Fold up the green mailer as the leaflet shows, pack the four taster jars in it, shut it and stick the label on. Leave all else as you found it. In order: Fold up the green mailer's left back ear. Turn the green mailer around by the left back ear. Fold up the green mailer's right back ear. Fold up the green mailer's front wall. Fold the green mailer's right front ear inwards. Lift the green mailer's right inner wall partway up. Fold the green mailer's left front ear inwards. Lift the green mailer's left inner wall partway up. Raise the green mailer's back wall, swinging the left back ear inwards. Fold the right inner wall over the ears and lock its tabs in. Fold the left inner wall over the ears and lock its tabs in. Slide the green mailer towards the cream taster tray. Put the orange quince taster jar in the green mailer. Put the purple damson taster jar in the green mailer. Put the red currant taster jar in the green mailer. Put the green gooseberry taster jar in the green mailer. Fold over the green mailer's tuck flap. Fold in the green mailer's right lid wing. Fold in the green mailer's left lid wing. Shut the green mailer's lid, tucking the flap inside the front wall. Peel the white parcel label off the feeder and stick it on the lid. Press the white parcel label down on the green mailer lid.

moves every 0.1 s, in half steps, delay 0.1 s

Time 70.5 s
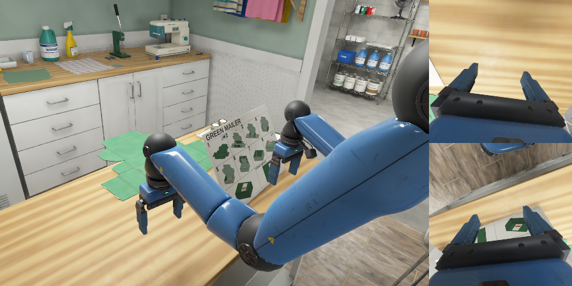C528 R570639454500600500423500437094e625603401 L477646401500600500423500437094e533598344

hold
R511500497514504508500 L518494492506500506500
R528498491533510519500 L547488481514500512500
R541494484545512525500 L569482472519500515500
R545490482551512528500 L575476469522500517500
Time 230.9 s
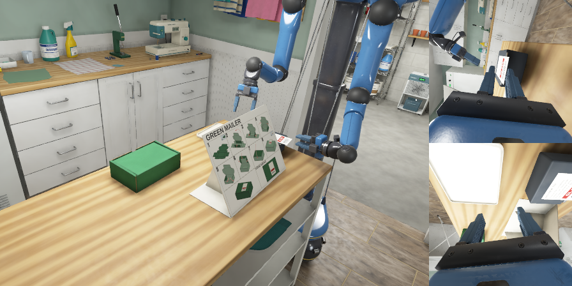C528 R546638580489593465597504478064e600607665 L607653552436516575515598492026e673604573

R502486419505414496473 L452522533500502500474
R503486421498414495500 L469510522
R503484421491414495500 L492500507
R502484419487414495500 L500498500498498499500
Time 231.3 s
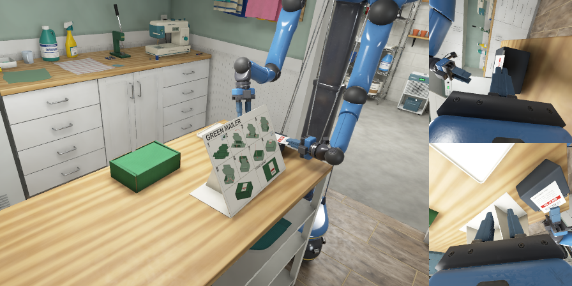C528 R546635562515593468590500543031e585602645 L599657557437515576514599492000e668602570

R500488422485420494500 L504498497
R499492453489452496500 L521492487
L538482478
L536458481
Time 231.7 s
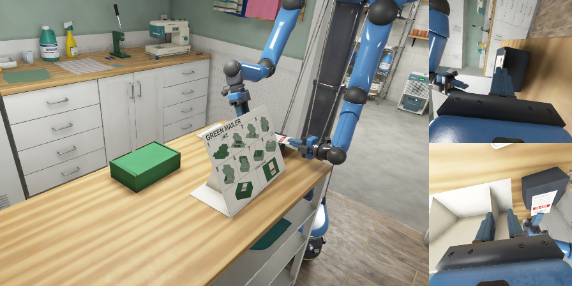C528 R546633548533590471562502579030e574593629 L602656555436516575515598491000e669603571

R504498505499500502500 L523438492498498499500
L509440500490494490500
L500452504480488478500
L493456508475484470500
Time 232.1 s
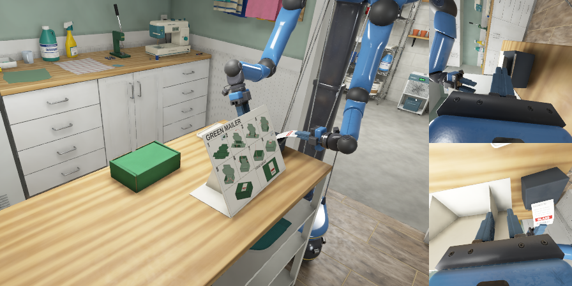C528 R547633549533590471561503579030e574593629 L606644553435525572521597486000e675605579

L491456509471480465500
L491454511469476462500
L491452511467474461500
L490450513469472457500
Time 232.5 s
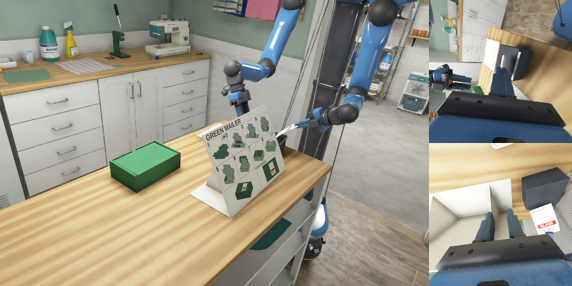C528 R546633549533590471562503579030e574593630 L604634555437558552551581471000e681607593

L489448515471468454500
L487448515475464454500
L484448516480458454500
L482452520488448461500
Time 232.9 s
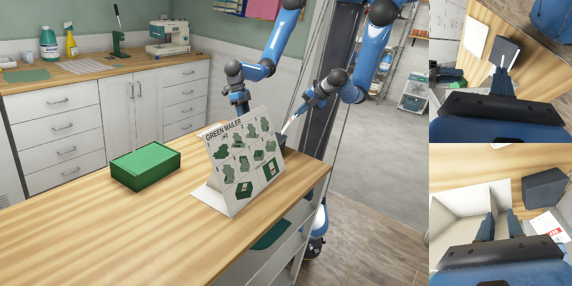C528 R546633549533590471562503579030e574593630 L602623559453586522582551474000e682607596

L478462527493436475500
L477480528496432495500
L480502528497436521500
L484518525498444540500
